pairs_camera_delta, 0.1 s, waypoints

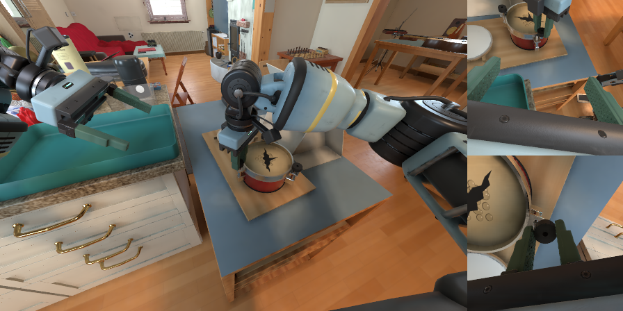R 16 16 438, -1 72 69, -53 59 -61, 27. L -206 -66 326, 83 37 43, 0 76 -65, 110. Base. Head -7 44. Camera 453, 0 -72 -69

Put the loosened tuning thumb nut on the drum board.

R: position x=+10 y=+73 z=+1 rotation rx=-0.5 ry=-0.3 rz=-0.4 grip=-26 | L: position x=+0 y=+0 z=+0 | base forward=+0 left=+0 turn_left=+0.0
